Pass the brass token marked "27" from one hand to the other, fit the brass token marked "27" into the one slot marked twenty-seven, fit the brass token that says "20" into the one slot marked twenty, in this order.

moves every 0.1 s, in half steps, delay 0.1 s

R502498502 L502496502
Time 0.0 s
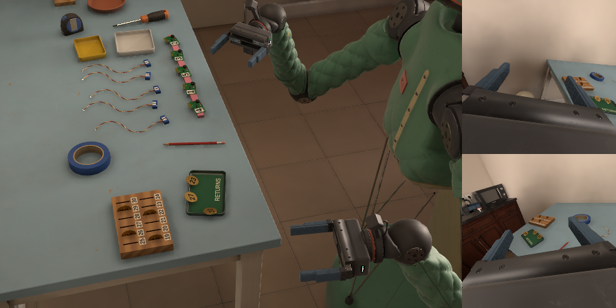C542 R503748632446507416416502554110e571847738 L534745460401507492493506600110e663841462

hold
Re506500499 L502498502e501498504
Re514496500 Le505496511
R504498503e520494501 Le508494515
Re524492501 L504498503e510492517
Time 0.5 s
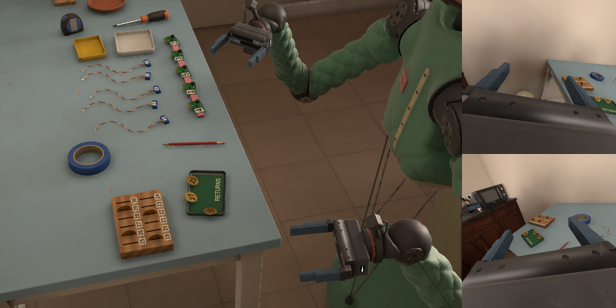C542 R503748632446507416416502554110e574846739 L534745460401507492493506600110e664841464

R502500502e528488502 Le513490522
Re532486500 Le515486524
Re536482501 Le517484526
Re538480503 Le518482529
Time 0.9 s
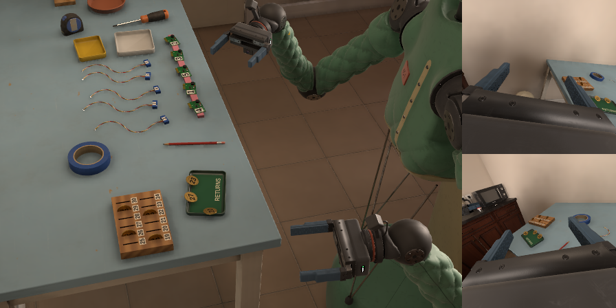C542 R503748632446507416416502554110e579844739 L534745460401507492493506600110e667839467

Re540478503 Le518480531
Re540476501 Le518480531
Re538476501 Le518478531
Re538474503 Le518476529
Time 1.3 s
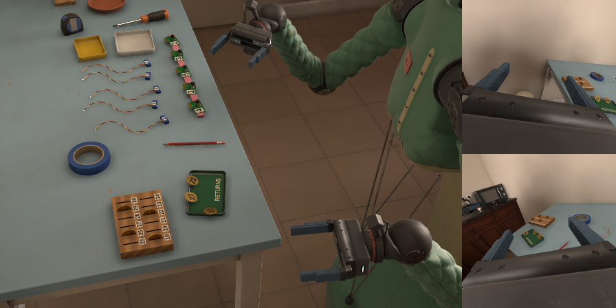C542 R503748632446507416416502554110e587839740 L534745460401507492493506600110e671835474

Re538472503 Le518474529
R502498502e536472503 Le518474529
Re532474502 L502496502e517474524
Re526476501 Le514478520
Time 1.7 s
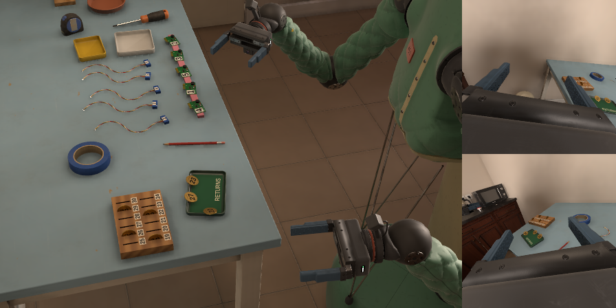C542 R503748632446507416416502554110e598832741 L534745460401507492493506600110e677828482

Re520480501 Le510482515
R502496502e516482500 L502496502e506484513
Re510486499 Le503488508
hold
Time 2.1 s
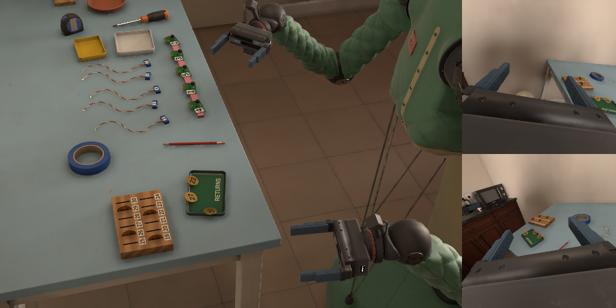C542 R503748633446507416416502554110e602828741 L534745460401507492493506600110e680825485

hold
hold
hold
hold
R495500495501498494495 L491502521501500496496
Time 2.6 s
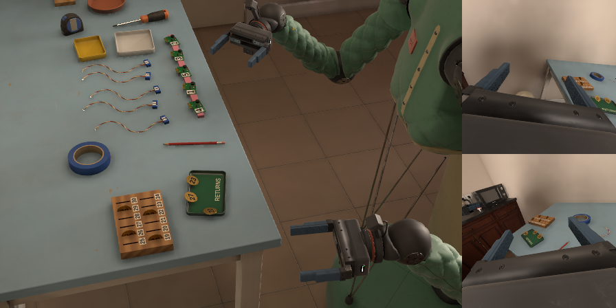C542 R503748632446507416416502554110e602828741 L534745460401507492493506600110e680825485

R487504488500498486487 L480514542501500492490
R478508481501496476500 L467524564502502488500
R473512476502496470480 L459532579502502484493
R471512474502494468500 L456534589500502484500
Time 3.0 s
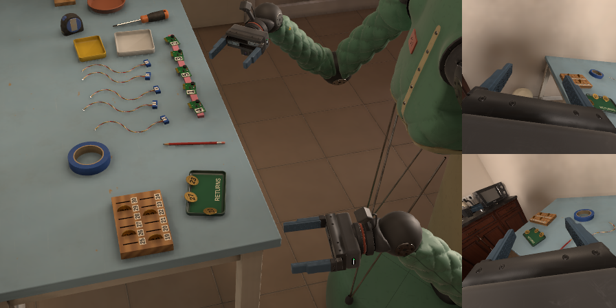C542 R500749630449513415416510552097e596827739 L530749468401512493493506600100e675826486

R471512474502494468492 L456536589500502482493e443512507
R471512474502494466500 L456536591502502482500e437510506
R473512474502494468491 L456534589502502482494
R471512472502494466500 L456536591502502482500
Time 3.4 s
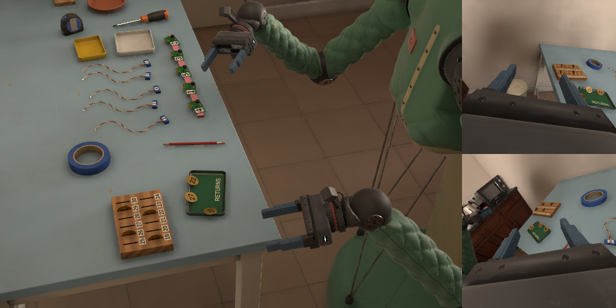C542 R492753623458527413419532549072e581823733 L518758489404526494495505600080e660830489

R471512474502494466491 L456536591502502482493
R473510474502494468500 L456536591502502482500
R473510474502494468492 L456536593502504482493
R473510472502496466500 L456536591502504482500
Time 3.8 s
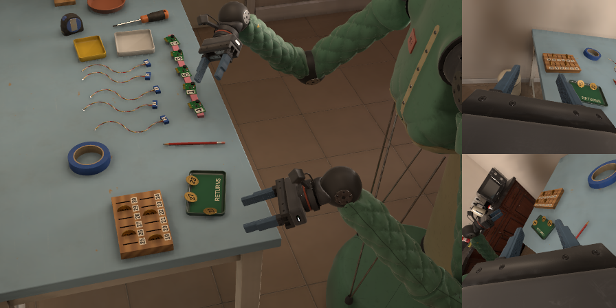C542 R487756617469536412426549546063e572820729 L509766505407537495496504600073e648833493

R473510472502496466491 L458534589502502482494
R479508479501496474500 L464528576502502484500
R482506484501496478500 L471524565502502486500
R486504484503496480492 L475518555502502488493e453478472
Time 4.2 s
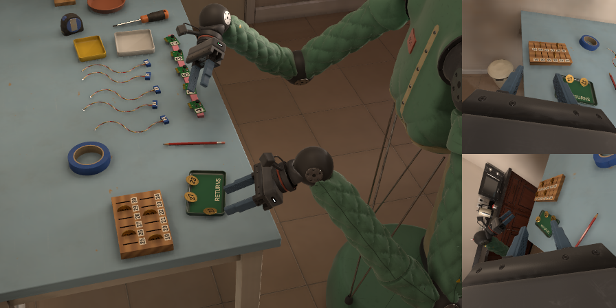C542 R481759611481543412438564545046e563816723 L499773524413549497498503600060e632836500

R482502482503496478500e468488468 L472520561502502488500e450440403
R481506477501496476500 L467526564502502486500e438422385
R477510475501496474491 L465532570502502486493e424434421
R475508475502494470500 L459534581502502484500e412452464
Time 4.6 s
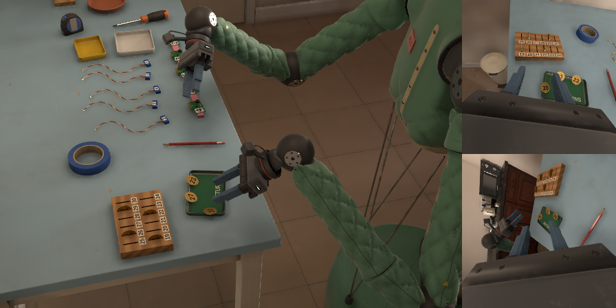C542 R477761607492547412448573544038e557814718 L493779537418557498499502600053e621826486

R473508476502494468492 L459540583502504482496e413476505
R475506479502494468500 L463542570502504482500e433496532
R477506477502496470495 L469544550502502484500e455508536
R482504482501496476500 L478538527501502490500
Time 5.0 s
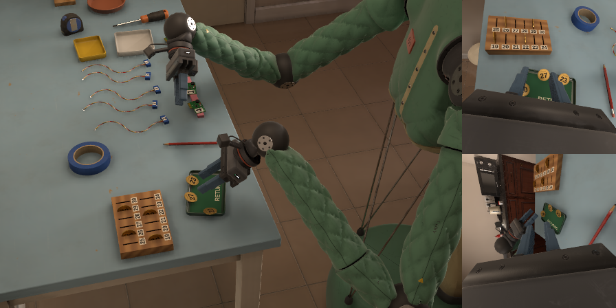C542 R470764601509548413467584543016e547809708 L483790554426567500501501600042e603821486

R490502487502498484500 L489528511501502494500
L496514503
R502496500500500498500
hold
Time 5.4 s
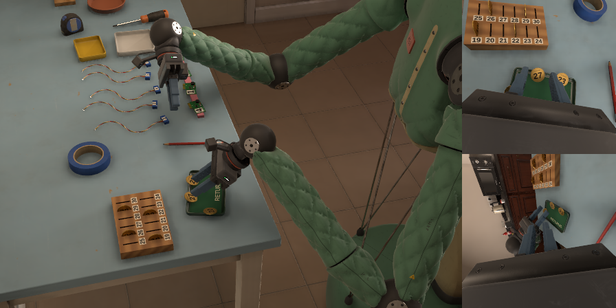C542 R467764598515548413475586544016e545808706 L480795556429570501502501600042e603821488

L502498502
hold
hold
hold
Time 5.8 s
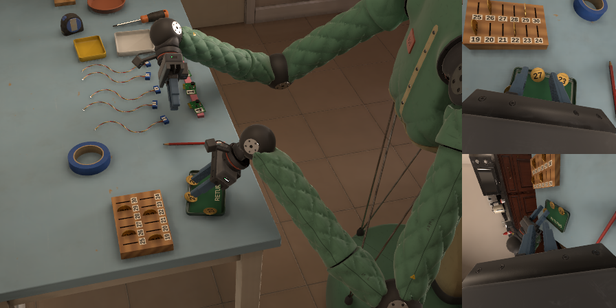C542 R467764598515548413475587543016e545808706 L480796556429570501502501600042e603821488

hold
R501496504 L502494502
R503494504 L504492503
hold
L502496502
R502498502
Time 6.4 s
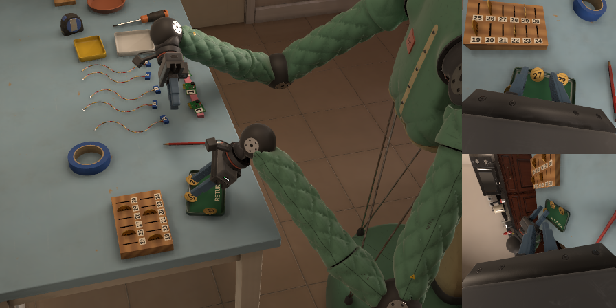C542 R468764599515548413475586543016e545808706 L480795556429570501502500600042e603821488

hold
L498504502
L492518503500500498500
L488530502e498500500
L488532502e497492490
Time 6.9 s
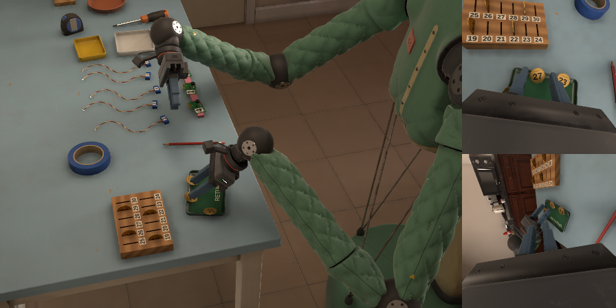C542 R468764599515548413475586543016e545808706 L478799556430571501502500600042e603821488

L490526501e498488486
L496516501e495490489
L498508502e495494495
Le494498499
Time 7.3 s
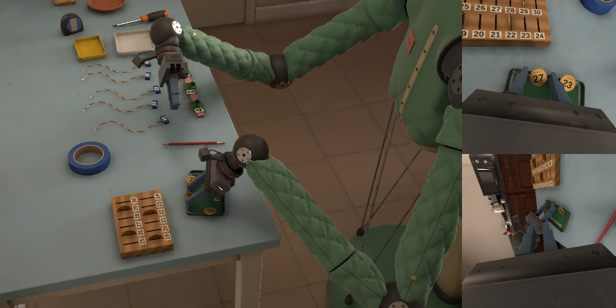C542 R468764598515548413475586543016e545808706 L477804556430571501502500600042e603819485

L502498502
hold
L502496502500498500460
L502496502500498500460
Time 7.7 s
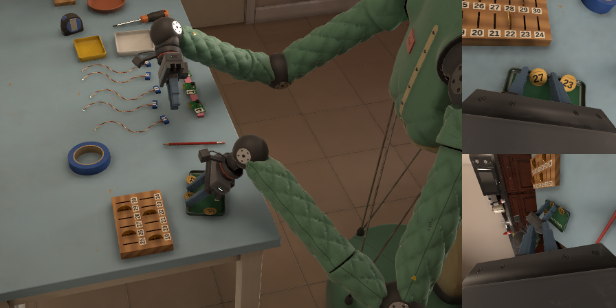C542 R468764599515548413475586543016e545808706 L477804556430571501502500600042e603819484

L502498502500500500460
L502498500500500500466
hold
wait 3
R502500498 L502484502500502500500
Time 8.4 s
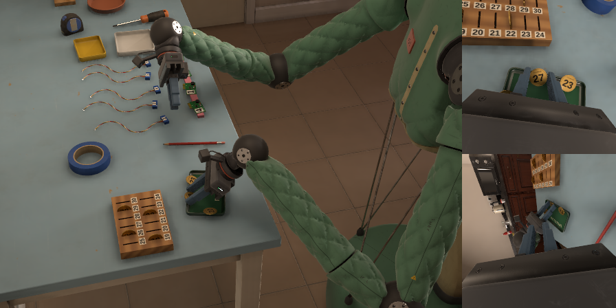C542 R468764599515548413475586543016e545808706 L477804556430571501501500600033e603820485

R503502494 L499472504500504500500
R503506490 L497462510502512502500
R504508488 L496462518501520504500
R506508489 L495464526503528504500
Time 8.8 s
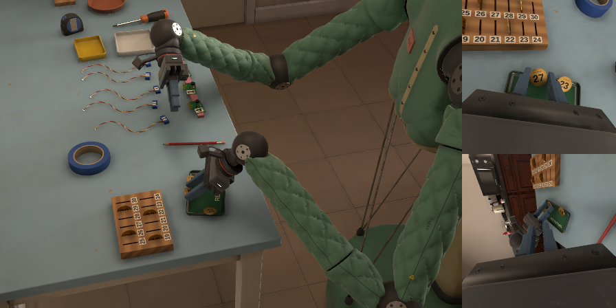C542 R468766597515548413475586543016e545808705 L476799558429570505507500600033e600817483

R506508487 L494468529503534506500
R504510486 L492470531505538507500
R504510486 L494470531505540507500
R504510488 L494470531505538507500
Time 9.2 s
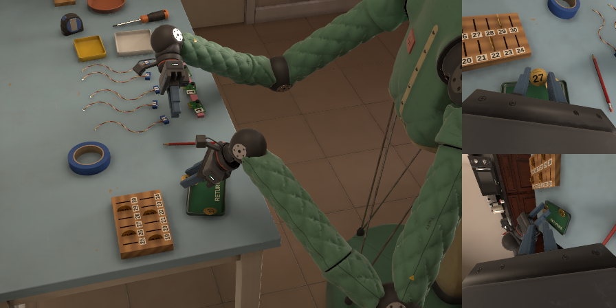C542 R468768594515548413475587543016e546809704 L474793563430567522529498596032e599813479

R506510489 L494470531505540507500
R504510488 L494472531505540507500
R504508486 L494470531503540508500
R504508488 L496472532503538506500
